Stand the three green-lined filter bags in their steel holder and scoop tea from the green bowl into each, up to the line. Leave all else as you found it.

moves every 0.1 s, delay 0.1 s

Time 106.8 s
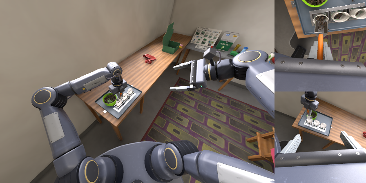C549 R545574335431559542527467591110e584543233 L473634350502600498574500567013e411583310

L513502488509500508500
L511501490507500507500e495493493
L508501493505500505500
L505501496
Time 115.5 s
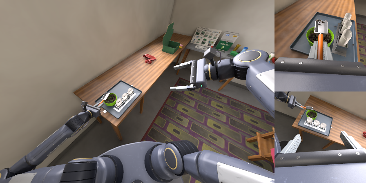C549 R545574335431559542527467590110e584543233 L433654351530542586594501467013e371635240

L510501497499496500500
L517501493498492500500
L525500490498487500500
L531499489497484500500e517541530
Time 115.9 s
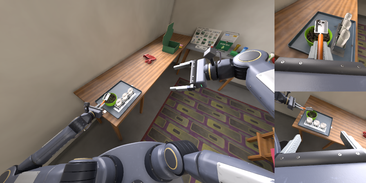C549 R545574335431559542527467590110e584543233 L437654349523543587597500474013e372641243

L534499489496482500500
L533499490496481500500
L533500491496481499500e527505570
L533499491497481499500e531489574
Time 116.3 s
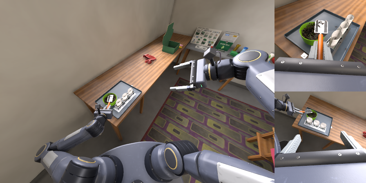C549 R545574335431559542527467590110e584543233 L450653344500547588600498500013e383656269

L528499493497484500500e528482560
L523500495497488500500e518455548
L521501496497491500500e507416543
Re500501497 L520500497497489500500e518387541
